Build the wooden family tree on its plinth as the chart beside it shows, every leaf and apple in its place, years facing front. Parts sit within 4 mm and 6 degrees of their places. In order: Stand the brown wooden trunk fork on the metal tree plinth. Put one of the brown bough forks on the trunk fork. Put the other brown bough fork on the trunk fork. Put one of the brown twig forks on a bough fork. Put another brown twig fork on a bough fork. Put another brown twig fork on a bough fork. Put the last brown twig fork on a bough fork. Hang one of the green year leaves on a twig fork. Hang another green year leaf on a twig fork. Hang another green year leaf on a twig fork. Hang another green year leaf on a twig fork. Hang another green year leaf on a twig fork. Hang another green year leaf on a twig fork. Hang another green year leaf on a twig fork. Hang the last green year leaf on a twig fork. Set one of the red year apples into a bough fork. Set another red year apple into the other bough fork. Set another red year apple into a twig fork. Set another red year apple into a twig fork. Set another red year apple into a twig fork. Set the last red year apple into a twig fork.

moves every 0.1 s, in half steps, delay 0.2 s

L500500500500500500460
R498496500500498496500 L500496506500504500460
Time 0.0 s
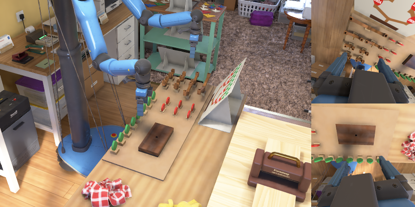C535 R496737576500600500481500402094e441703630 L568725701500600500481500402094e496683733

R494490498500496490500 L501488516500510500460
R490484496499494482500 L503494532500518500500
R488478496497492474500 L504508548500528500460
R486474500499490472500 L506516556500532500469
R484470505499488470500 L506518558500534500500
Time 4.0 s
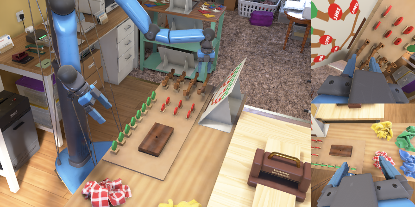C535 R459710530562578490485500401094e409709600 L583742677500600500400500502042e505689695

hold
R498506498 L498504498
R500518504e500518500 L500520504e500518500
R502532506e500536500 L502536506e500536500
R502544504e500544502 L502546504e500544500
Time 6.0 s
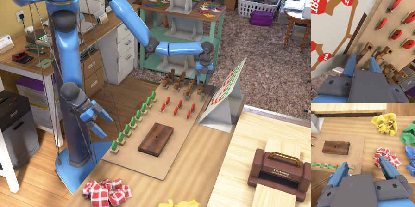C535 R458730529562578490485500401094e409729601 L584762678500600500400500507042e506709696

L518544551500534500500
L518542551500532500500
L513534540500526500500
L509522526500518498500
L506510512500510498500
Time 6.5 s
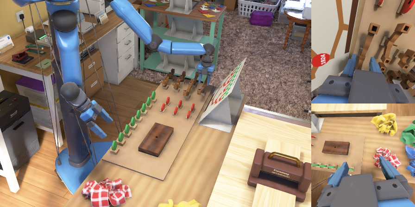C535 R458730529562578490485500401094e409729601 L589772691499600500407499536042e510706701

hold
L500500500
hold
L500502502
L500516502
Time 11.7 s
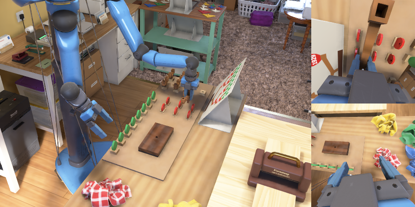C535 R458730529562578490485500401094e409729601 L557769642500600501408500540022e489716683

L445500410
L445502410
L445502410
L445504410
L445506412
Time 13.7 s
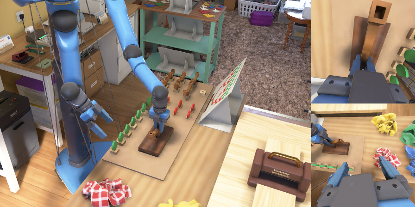C535 R458731529562578491485500401094e409729601 L515775580500600501408499540019e479701649

L500516502
L502510502500500498500
hold
L502500502
hold
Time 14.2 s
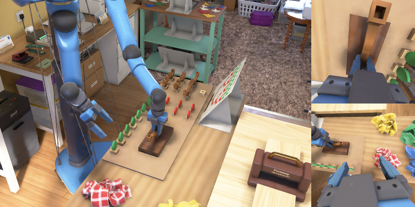C535 R458731529562578490485500401094e409729601 L514779580500600501408500540019e479701649

L502502502
L502512502
L502520502500500500523
L502514502
hold
hold
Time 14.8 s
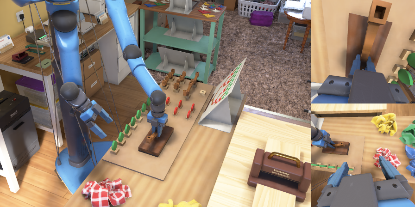C535 R458730529562578490485500401094e409729601 L514782580500600501408500540024e480700648

hold
hold
L498496500
L500476500
L500454502
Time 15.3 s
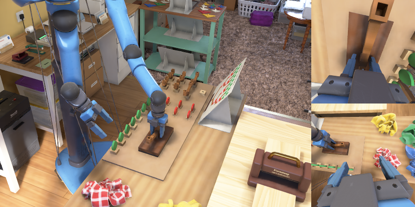C535 R458730529562578491485500401094e409729601 L514782580500600501408500540042e480700648

L502438506
L506432514
L517440539
L528458565
L535478583
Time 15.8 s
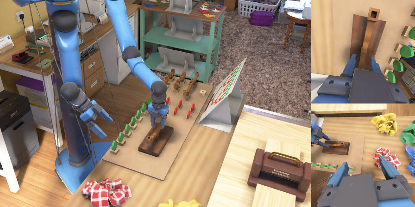C535 R458731529562578491485500401094e409729601 L517765587501600501408500540042e478706655

L539492593
L541500597
L543502595
L541500595
L541500595
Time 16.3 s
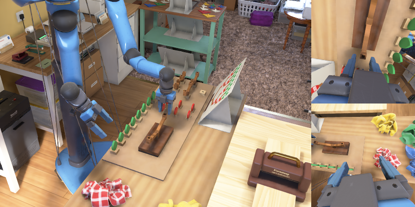C535 R458730529562578491485500401094e409729601 L527763609500600500408500540042e478716672

L541500595
L541500595
L541500595
L541500593
L541500593
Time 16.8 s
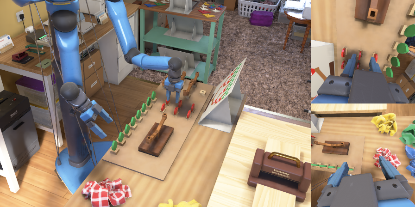C535 R458730529562578491485500401094e409729601 L539763636500600500408500540042e478721685

L541498593
L541498593
L541498593
L541500595
L541500595
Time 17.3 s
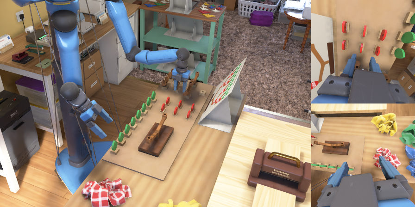C535 R458730529562578491485500401094e409729601 L551763665500600500408500540042e480723694

L543498593
L543498591
L543498591
L543498593
L547496592
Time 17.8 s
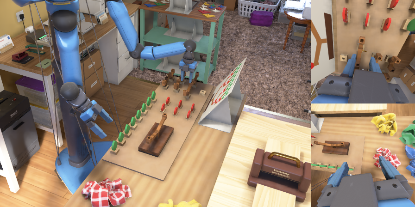C535 R458730529562578491485500401094e409729601 L562762689500600500408500540042e485722702

L547500588
L544520573500500500500
L538540553
L523546529
L508542510
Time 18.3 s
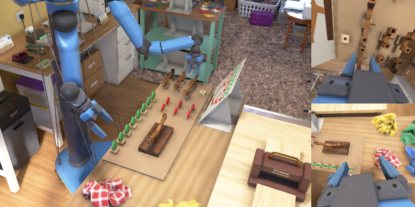C535 R458730529562578490485500401094e409729601 L575767710499600500408500540042e495717709

L502526500
hold
hold
hold
L498520500
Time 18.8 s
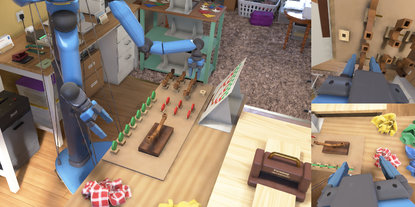C535 R458730529562578490485500401094e409729601 L576773712500600500408500540042e496716709

L498540500
L498548500
L500548500
L500540500
L500528500
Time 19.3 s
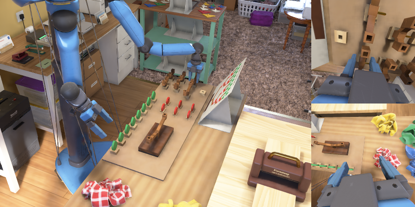C535 R458730529562578490485500401094e409729601 L575783712500600500408500540042e496716709

L498514500
hold
L500498500
L500498500500500500460
L500500500500500500460
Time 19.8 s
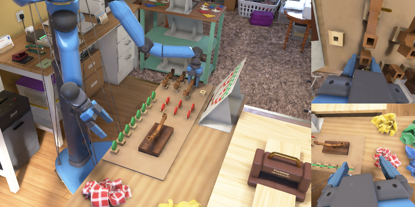C535 R458730529562578490485500401094e409729601 L575787712500600500408500540042e496716709

L500500500500500500460
L500498500500500500462
L500498500
hold
hold
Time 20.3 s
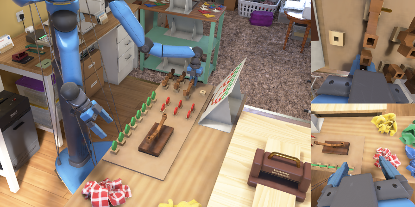C535 R458730529562578490485500401094e409729601 L575787712500600500408500540019e496716709

hold
L500484500
L500466500
L500458498
L498454494
L499448470
L502444444
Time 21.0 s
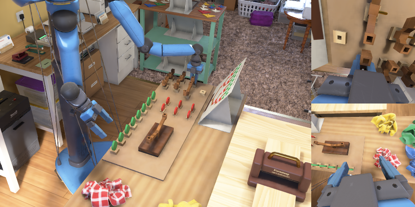C535 R458730529562578490485500401094e409729601 L575779711500600500408500540019e495717709

L503448422
L503454408
L499460402
L491464402
L481470403
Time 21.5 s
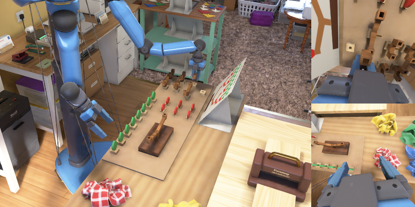C535 R458730529562578490485500401094e409729601 L576765692500600501408500540019e497715701

L475474403
L467480405
L461484405
L457488409
L457492417
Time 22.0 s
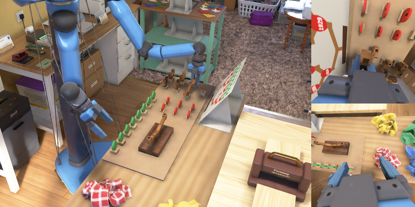C535 R458730529562578490485500401094e409729601 L569758665500600501408500540019e495715690

L462496435
L473496455
L487498478
hold
hold
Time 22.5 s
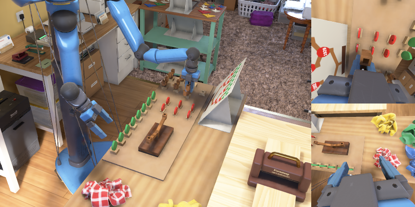C535 R458731529562578490485500401094e409729601 L559757646500600501408500540019e491715684

hold
hold
B498496500
B494487500
B490477500
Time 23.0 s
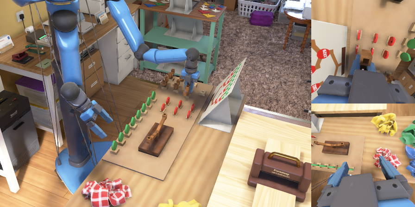C535 R458730529562578490485500401094e408729600 L559757646500600500408500540019e491715684

B487470500
B485464500
B484461501
B483460501
B484462500
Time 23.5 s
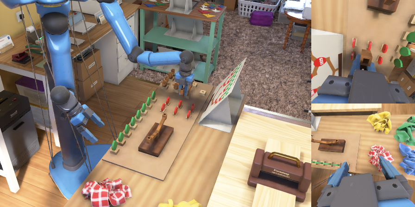C535 R446730518562578490485500401094e395729587 L547757635500600500408500540019e477715671

B486466500
B489473500
B491480500
B495489500
hold
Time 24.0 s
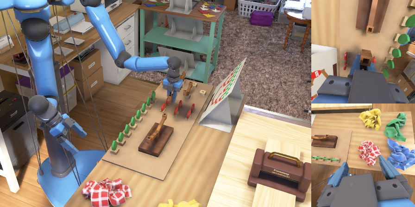C535 R431731503562578491485500401094e381729574 L532756620500600501408500540019e464715658

hold
L502494494
L495484478
L488486452
L484496433
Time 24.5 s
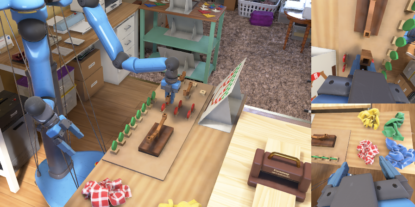C535 R431730503562578490485500401094e381729574 L531756619500600500408500540019e464715657

L484502431
L488504438
L491504454
L495502470
L495500484
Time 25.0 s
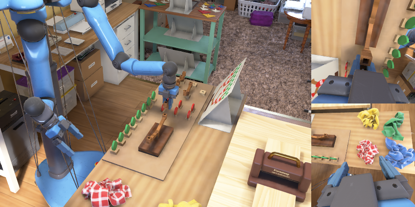C535 R430731502562578491485500401094e380729574 L527755601500600501408500540019e465711648

hold
hold
hold
hold
hold
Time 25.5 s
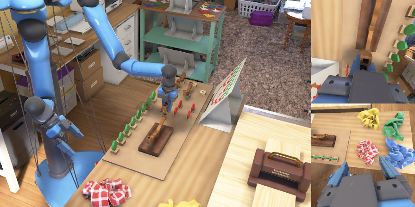C535 R430730503562578491485500401094e380729574 L526756598500600500408500540019e465710647

L500500500
hold
hold
L488508504
L476516505498502500500
L478518505
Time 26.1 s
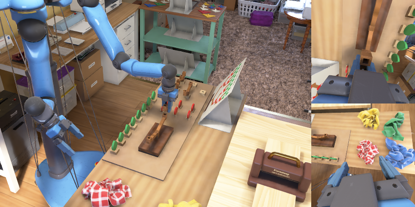C535 R430730503562578491485500401094e380729574 L526756599500600500408500540019e464711648

L488518504
L496516504
L500514502498500502500
L502514502496500502500
L500516502
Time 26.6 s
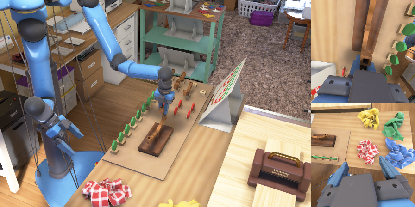C535 R430730503562578491485500401094e380729574 L522761600500600499409500541019e461714650

L500518502498500500500
L498518502
L500510500498498500500
hold
hold
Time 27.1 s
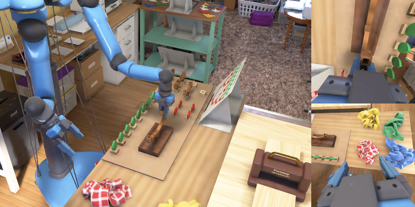C535 R430730503562578491485500401094e380729574 L523766600499600497409500541019e461714651

L498500500
hold
L498500500500500500523
L500500500
hold
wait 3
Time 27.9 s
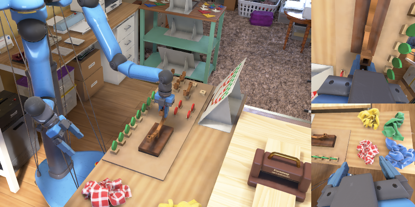C535 R430730503562578491485500401094e380729574 L523766600499600497408500540033e460715651

hold
hold
L500488500
L500466502
L502446506
L506434510
